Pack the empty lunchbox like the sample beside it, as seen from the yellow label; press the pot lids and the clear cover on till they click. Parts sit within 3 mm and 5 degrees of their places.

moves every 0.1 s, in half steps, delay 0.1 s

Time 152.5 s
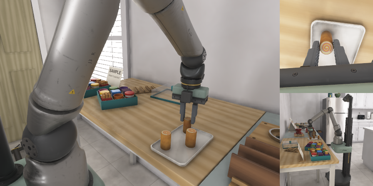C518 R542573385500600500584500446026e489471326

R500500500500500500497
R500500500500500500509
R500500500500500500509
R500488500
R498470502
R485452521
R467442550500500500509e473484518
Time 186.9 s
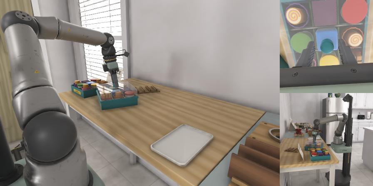C518 R467561467513599504533500406045e404492394

R500434500
R500414500
R500412498
R500424500498500500534
R500446500
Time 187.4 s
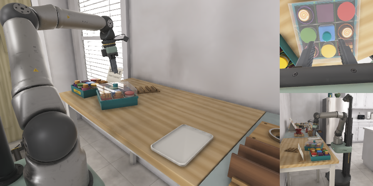C518 R467541467513599504534500406050e407487390

R500466500
R500484500
hold
hold
R500500500
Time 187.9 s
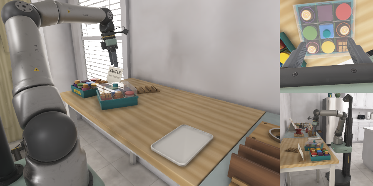C518 R467534467513599504534499406079e409485390

hold
hold
hold
hold
hold
